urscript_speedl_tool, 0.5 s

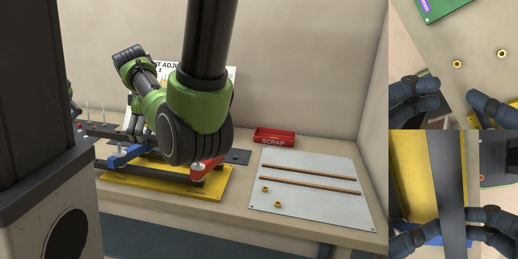R -135 375 824, -3 100 -9, -30 -10 -95, 19, tips 0 -19 129, 12 18 130, -12 18 130. L -401 372 901, -5 100 -5, 73 7 67, 27, tips 0 22 130, 12 -22 131, -12 -22 131. Base. Camera 496, 1 38 93, 100 -2 0

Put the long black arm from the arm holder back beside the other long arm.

speedl(in_tool([0.001, -0.002, 0.020, 0.00, 0.02, -0.02]), a=5) # right
rq_move(246) # right
set_thumb([0.000, 0.000, 0.000]) # right
set_index([0.000, 0.000, 0.000]) # right
set_middle([0.000, 0.000, 0.000]) # right
speedl(in_tool([0.000, 0.000, 0.000, 0.00, 0.00, 0.00]), a=5) # left
rq_move(200) # left
set_thumb([0.000, 0.000, 0.000]) # left
set_index([0.000, 0.000, 0.000]) # left
set_middle([0.000, 0.000, 0.000]) # left
set_base([0.000, 0.000, 0.000])
